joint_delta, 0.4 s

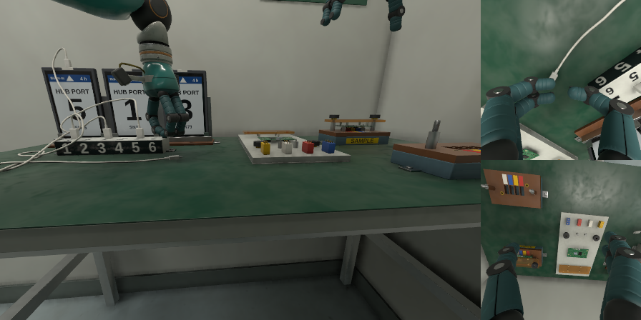R joints 159 85 -103 85 -63 108 122, 505 -339 273, 0 0 -100, 0 100 0, 126, tips 0 -75 146, 12 74 147, -12 74 147. L joints 127 41 -85 70 102 -86 -88, 606 44 48, 0 -1 -100, 80 60 -1, 16, tips 0 18 128, 12 -15 129, -12 -15 129. Torso joints 335. Base. Camera 180 -22 104, 94 -23 -26, -24 -97 0

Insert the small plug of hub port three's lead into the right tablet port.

L487500506511489504425505t500501502i500496501m500497501
